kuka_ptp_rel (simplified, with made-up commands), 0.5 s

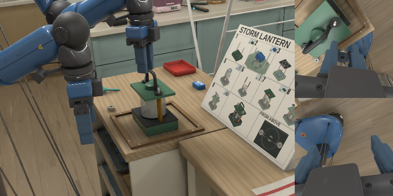R joints 27 -13 128 0 -114 -27, 312 -334 160, 1 0 -100, 0 -100 0, 94. L joints -40 28 86 0 -114 6, 469 -115 215, 0 0 -100, -57 -82 0, 24. Torso joints 841. Base. Camera 404 -1068 539, 6 91 -40, 99 -10 -8

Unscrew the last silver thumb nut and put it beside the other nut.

R: PTP_REL {A1 0.06, A2 0.03, A3 -0.07, A4 0.02, A5 0.02, A6 -0.06}
L: PTP_REL {A1 0.69, A2 -15.80, A3 14.79, A4 -0.09, A5 1.07, A6 -19.25}
L: GRIP(14.8)
